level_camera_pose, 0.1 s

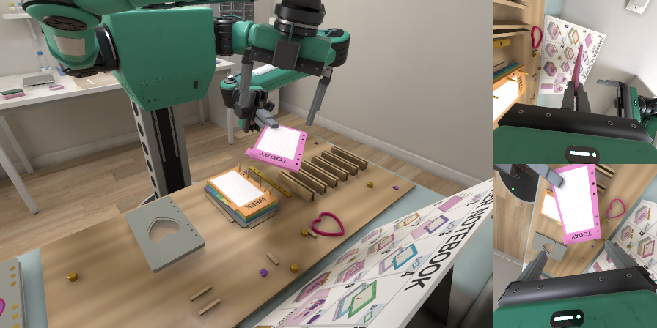R 51 167 432, -16 99 5, 94 17 -31, 110. L 59 265 563, 46 11 -88, 17 -98 -3, 4. Base. Camera 449, 0 55 84, 100 0 0
R513542358484599505594517469110 L515566391546511412517402497004 B500500500

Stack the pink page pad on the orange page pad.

L515566391546511412517402497000
